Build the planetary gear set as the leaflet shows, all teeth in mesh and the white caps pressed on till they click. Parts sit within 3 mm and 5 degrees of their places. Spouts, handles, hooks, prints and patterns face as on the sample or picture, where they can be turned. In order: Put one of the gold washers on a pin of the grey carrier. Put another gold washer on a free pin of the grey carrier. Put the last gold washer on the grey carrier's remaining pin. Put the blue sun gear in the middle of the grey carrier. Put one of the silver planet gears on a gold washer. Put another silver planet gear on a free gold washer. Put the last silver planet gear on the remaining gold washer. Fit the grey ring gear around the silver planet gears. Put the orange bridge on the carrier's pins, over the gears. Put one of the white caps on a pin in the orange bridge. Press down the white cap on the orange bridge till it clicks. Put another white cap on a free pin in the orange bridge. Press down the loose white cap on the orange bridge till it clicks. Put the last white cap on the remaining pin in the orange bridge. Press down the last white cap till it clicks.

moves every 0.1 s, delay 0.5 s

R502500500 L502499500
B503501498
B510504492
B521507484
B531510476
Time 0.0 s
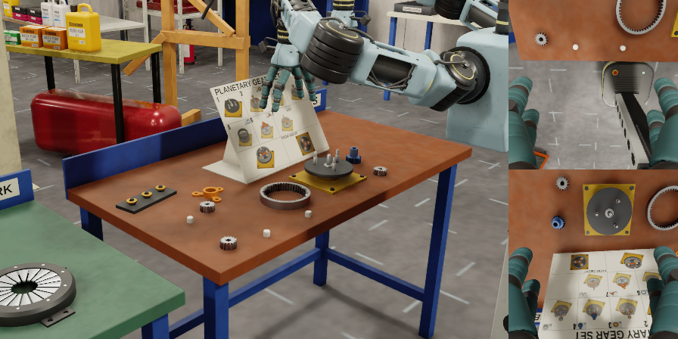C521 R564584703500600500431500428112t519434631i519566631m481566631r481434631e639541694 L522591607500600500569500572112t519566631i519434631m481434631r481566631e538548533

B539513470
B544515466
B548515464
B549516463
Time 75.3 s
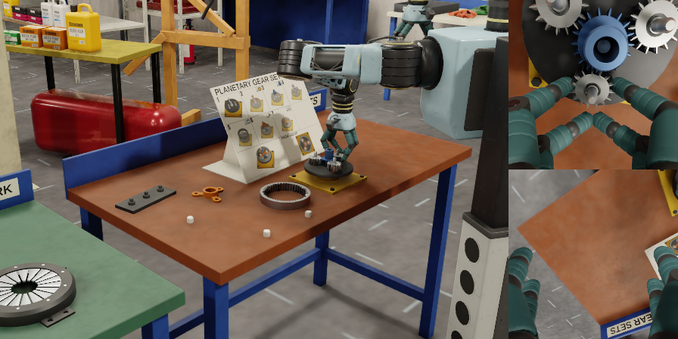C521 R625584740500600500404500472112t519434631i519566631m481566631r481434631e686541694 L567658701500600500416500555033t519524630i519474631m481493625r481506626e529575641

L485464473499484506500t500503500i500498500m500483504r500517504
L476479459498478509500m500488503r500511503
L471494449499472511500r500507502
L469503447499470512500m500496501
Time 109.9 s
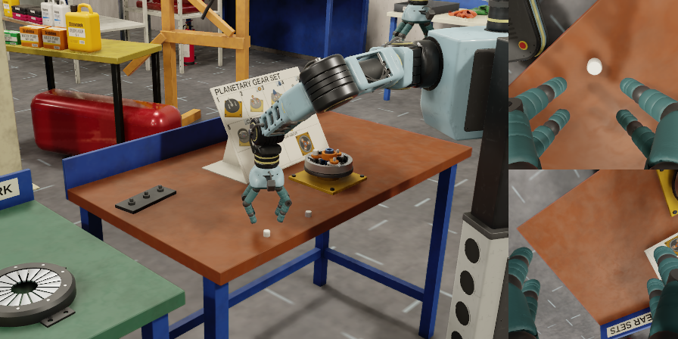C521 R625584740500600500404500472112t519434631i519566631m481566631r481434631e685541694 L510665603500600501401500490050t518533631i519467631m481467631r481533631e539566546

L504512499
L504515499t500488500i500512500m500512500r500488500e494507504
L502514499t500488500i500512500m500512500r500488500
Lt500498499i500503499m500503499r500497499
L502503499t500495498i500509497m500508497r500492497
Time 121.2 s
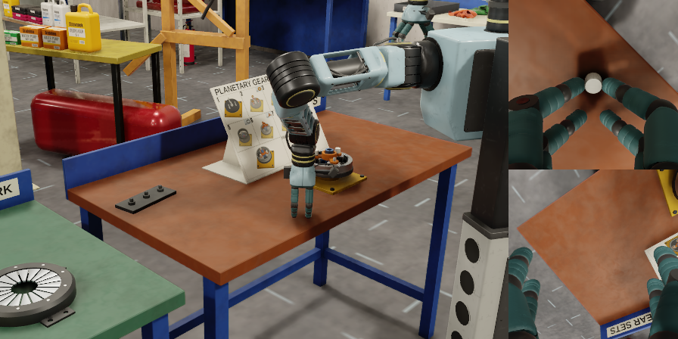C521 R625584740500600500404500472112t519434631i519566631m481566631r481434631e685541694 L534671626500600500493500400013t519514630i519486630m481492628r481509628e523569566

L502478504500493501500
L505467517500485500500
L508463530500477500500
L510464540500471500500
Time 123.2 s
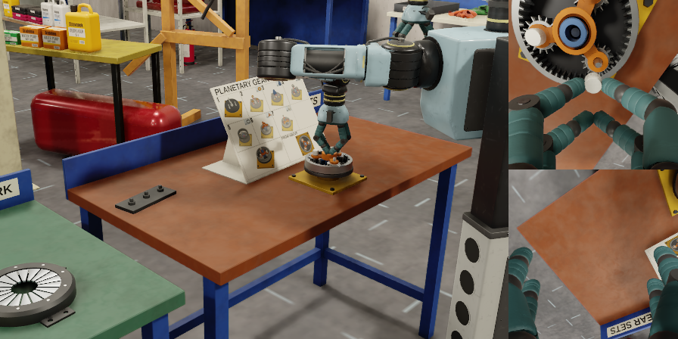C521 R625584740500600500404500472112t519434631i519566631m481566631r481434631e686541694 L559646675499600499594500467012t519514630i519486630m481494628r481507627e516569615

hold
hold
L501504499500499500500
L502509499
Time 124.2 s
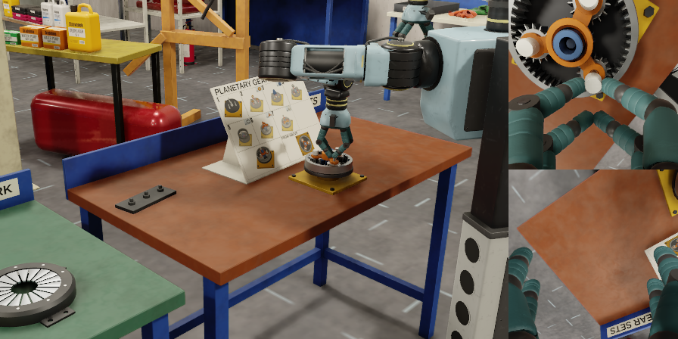C521 R625584740500600500404500472112t519434631i519566631m481566631r481434631e686541694 L560650676500600500595500468012t519514630i519486630m481494628r481507627e517571617

Lt500497499i500505499m500501500r500499500
L501498499t500501500i500499500m500499500r500499500
L501494499t500502500i500498500m500498500r500502500
L501490499t500504500i500496500m500496500r500504500
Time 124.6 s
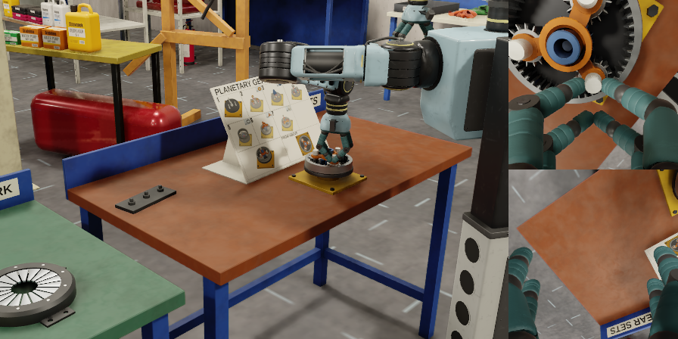C521 R625584740500600500404500472112t519434631i519566631m481566631r481434631e686541694 L560652676500600500595500468012t519514630i519486630m481494628r481507627e517571617

L504488499t500504500i500496500m500496500r500505500
L507489498i500497500m500493501r500506501
L513493496i500498500m500492502r500507502
L516497495t500501500m500492502r500507502
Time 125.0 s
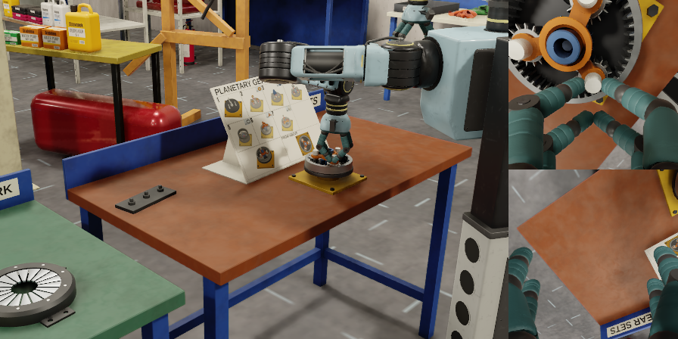C521 R625584740500600500404500472112t519434631i519566631m481566631r481434631e686541694 L560651676500600500595500468015t519515630i519484631m481493628r481508628e517571617

L513502495i500499500m500494502r500506502
L506506497t500501501
L502510499m500497501r500503501
L501513499
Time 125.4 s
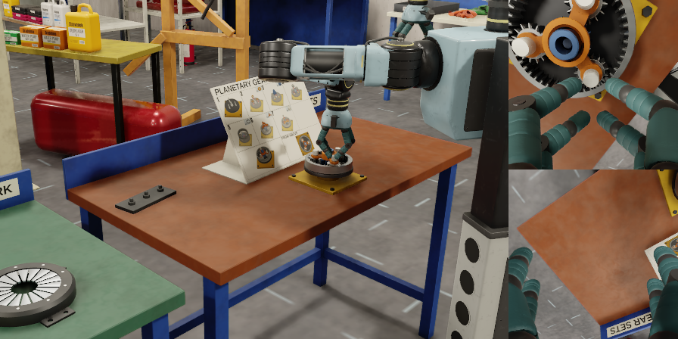C521 R625584740500600500404500472112t519434631i519566631m481566631r481434631e686541694 L561648675500600500595500468023t519519630i519481631m481487628r481513628e517570617

L501515499i500498502
L501517499
L501517499i500497504
L502514499
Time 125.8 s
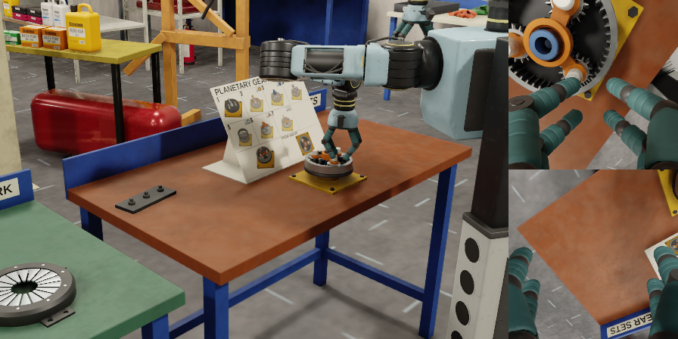C521 R625584740500600500404500472112t519434631i519566631m481566631r481434631e686541694 L565649674499600500595501468024t519521631i519480630m481481630r481519630e517571618

L502504499i500495505e501498504
L502495499i500494506
L502493499i500494506
hold
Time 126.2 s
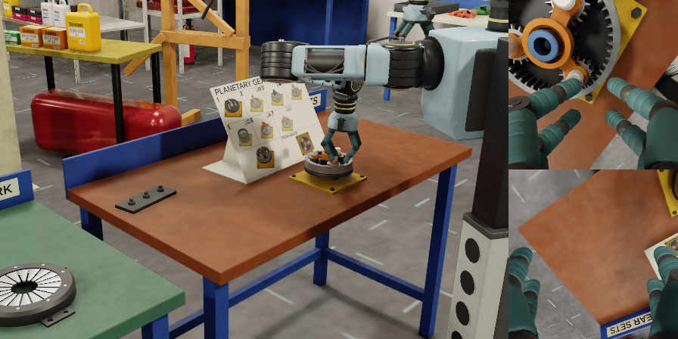C521 R625584739500600500404500472112t519434631i519566631m481566631r481434631e685541694 L564650674498600503595503469023t519521631i519482628m481479631r481521631e517571618

Li500496503
hold
Li500499500
L500498499t500505499i500496499m500495500r500505500
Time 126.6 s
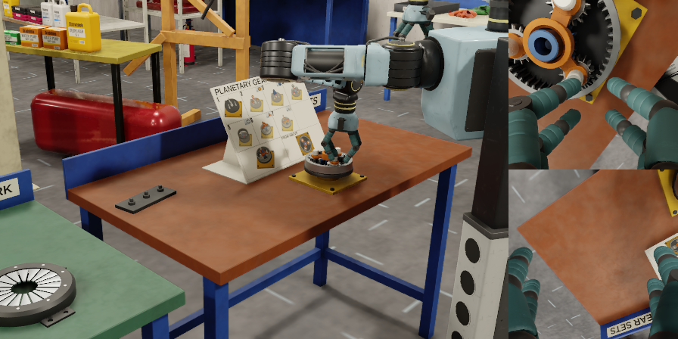C521 R625584740500600500404500472112t519434631i519566631m481566631r481434631e685541694 L565649674499600501595502469025t519521631i519480631m481479631r481521631e517570619

L501489501t500517499i500482497m500483500r500517500
L502477504t500521500i500480497m500479500r500521500
L505464512i500486498r500517500
L508455521
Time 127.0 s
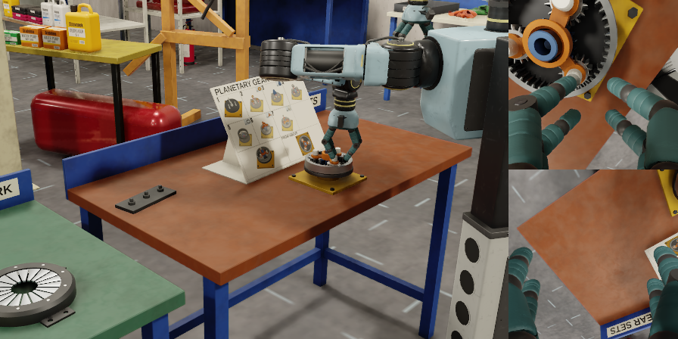C521 R625584740500600500404500472112t519434631i519566631m481566631r481434631e686541694 L565648674499600500595501468029t519521631i519476634m481479631r481521631e517570619

L511451527
L511453529e511481526
L510462524
L507472517
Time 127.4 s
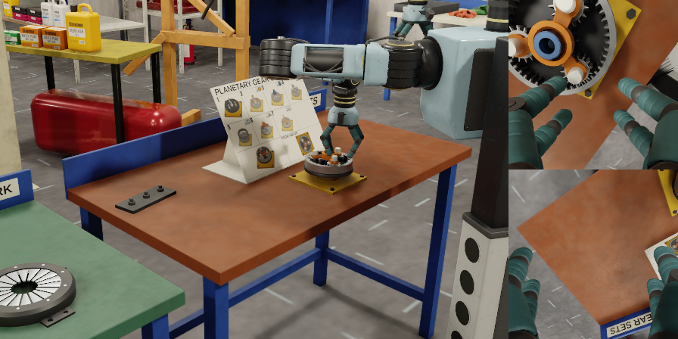C521 R625584740500600500404500472112t519434631i519566631m481566631r481434631e686541694 L565643675500600500595500468062t519538631i519460632m481463631r481537631e517568619

L504484508
L502493503
hold
hold
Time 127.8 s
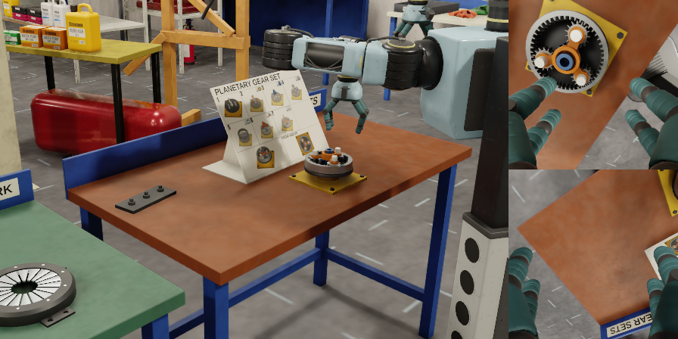C521 R625584740500600500404500472112t519434631i519566631m481566631r481434631e686541694 L569624686500600500595500468070t519543631i519457631m481458631r481543631e520562627

hold
hold
hold
hold
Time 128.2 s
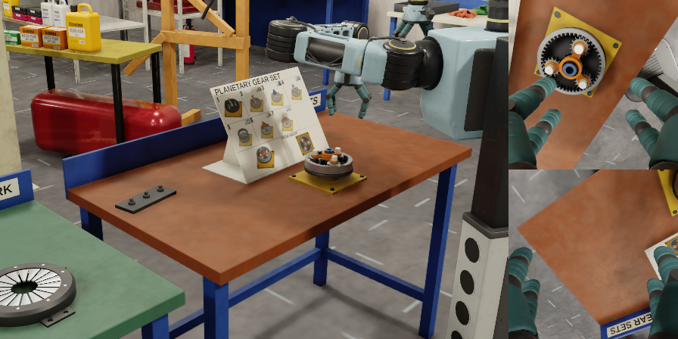C521 R625584740500600500404500472112t519434631i519566631m481566631r481434631e686541694 L569620688500600500595500468070t519543631i519457631m481458631r481543631e522560629

hold
hold
hold
hold
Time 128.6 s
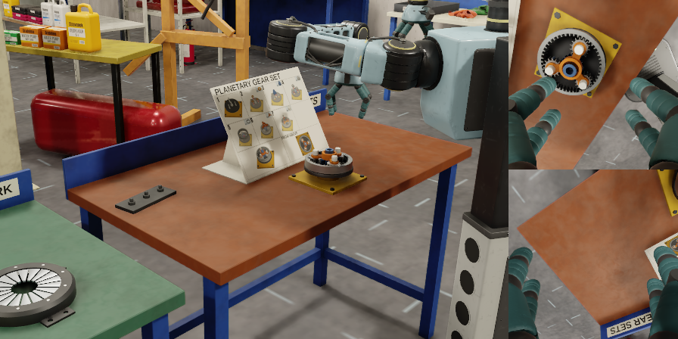C521 R625584740500600500404500472112t519434631i519566631m481566631r481434631e686541694 L569621688500600500595500468070t519543631i519457631m481458631r481543631e522560629

hold
hold
hold
hold
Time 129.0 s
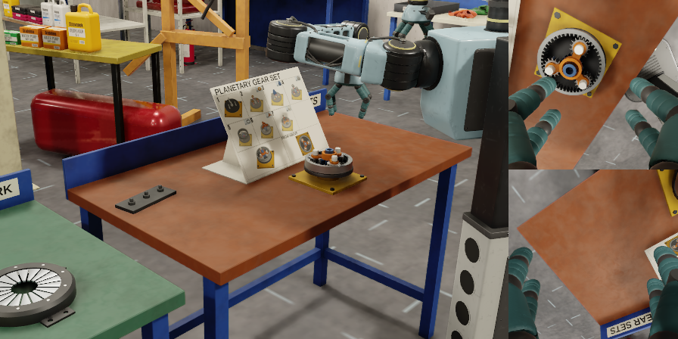C521 R625584740500600500404500472112t519434631i519566631m481566631r481434631e686541694 L569621688500600500595500468070t519543631i519457631m481458631r481543631e521560629

done
